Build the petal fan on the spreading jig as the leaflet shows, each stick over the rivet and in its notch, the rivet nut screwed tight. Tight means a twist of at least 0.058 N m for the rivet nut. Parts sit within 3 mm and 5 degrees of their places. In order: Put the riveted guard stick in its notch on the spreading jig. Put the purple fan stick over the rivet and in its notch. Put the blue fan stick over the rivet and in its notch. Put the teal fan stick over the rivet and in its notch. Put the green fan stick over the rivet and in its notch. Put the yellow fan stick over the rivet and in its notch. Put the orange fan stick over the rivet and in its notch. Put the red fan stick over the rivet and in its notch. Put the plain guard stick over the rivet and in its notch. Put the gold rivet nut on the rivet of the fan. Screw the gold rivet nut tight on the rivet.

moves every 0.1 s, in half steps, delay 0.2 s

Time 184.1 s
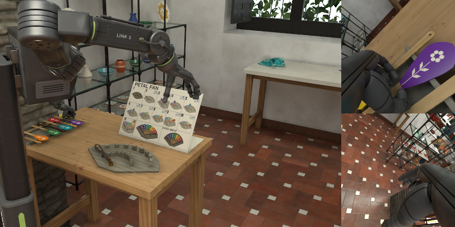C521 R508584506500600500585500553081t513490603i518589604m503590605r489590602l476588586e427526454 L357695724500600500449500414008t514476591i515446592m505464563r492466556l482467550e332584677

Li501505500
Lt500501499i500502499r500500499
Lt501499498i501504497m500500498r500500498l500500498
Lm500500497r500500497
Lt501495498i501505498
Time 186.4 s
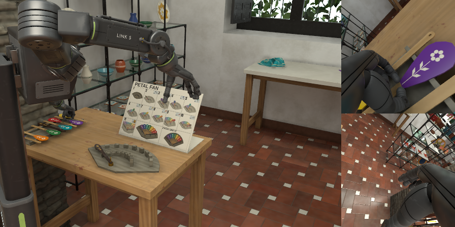C521 R508584506500600500585500553081t513490603i518589604m503590605r489590602l476588586e427526454 L357695724500600500449500414003t515473590i515451592m505464556r492466550l483467556e332584677

Ll501501504
hold
hold
hold
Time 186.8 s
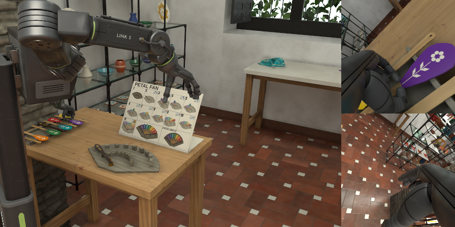C521 R508584506500600500585500553081t513490603i518589604m503590605r489590602l476588586e427526454 L357694724500600500449500414003t514473590i515451592m505464556r492466550l482467562e332583677

Ll501500503
Ll501500504
Ll501500504
Ll501500504
Ll501499504
Ll501499504
Ll500499504
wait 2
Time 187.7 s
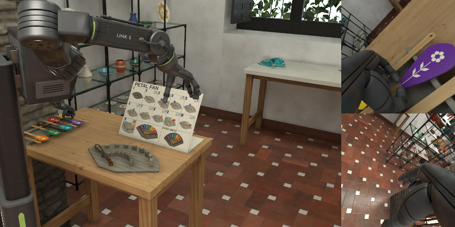C521 R508584506500600500585500553081t513490603i518589604m503590605r489590602l476588586e427526454 L357694724500600500449500414003t514473590i515451592m505464556r492466550l483467571e332583677

Ll500499503
Ll500499503
Ll500499503
Ll500499503
Ll500499503
Ll500499503
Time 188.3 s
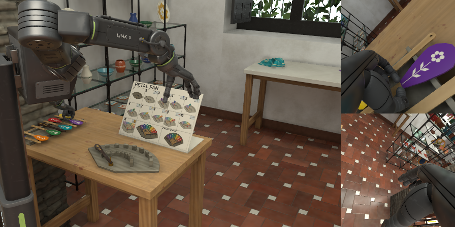C521 R508584506500600500585500553081t513490603i518589604m503590605r489590602l476588586e427526454 L357694724500600500449500414003t514473590i515451592m505464556r492466550l483466577e332583677

hold
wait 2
L500484498
L500468498
L504448496500504500500
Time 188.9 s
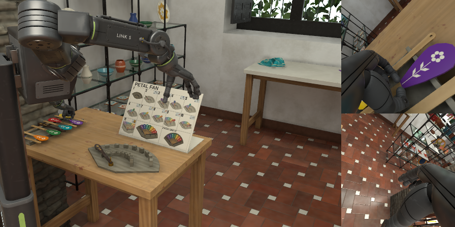C521 R508584506500600500585500553081t513490603i518589604m503590605r489590602l476588586e427526454 L357694724500600500449500414003t514473590i515451592m505464556r492466550l482465580e332583677

L510436493500508500500
L515436491500514500500
L521444489500518498500
L527460484500524498500
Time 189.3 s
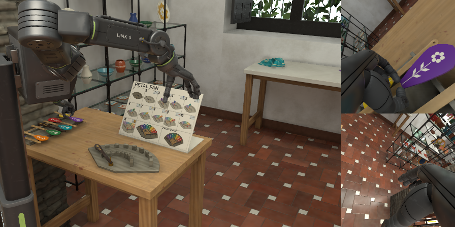C521 R508584506500600500585500553081t513490603i518589604m503590605r489590602l476588586e427526454 L358688723499600500447500415003t514473590i515451592m505464556r492466550l482465580e329577678

L531472482500528500500
L533484480500532500500
L533492480500532500500
L531496480500530500500
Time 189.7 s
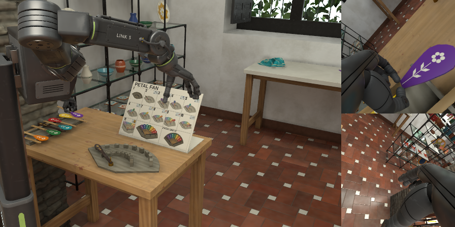C521 R508584506500600500585500553081t513490603i518589604m503590605r489590602l476588586e427526454 L361681722500600500438500422003t514473590i515451592m505464556r492466550l482465580e326571677

L529498480498530500500
L529498480498528500500
L529498480500528500500
L527500480500528498500
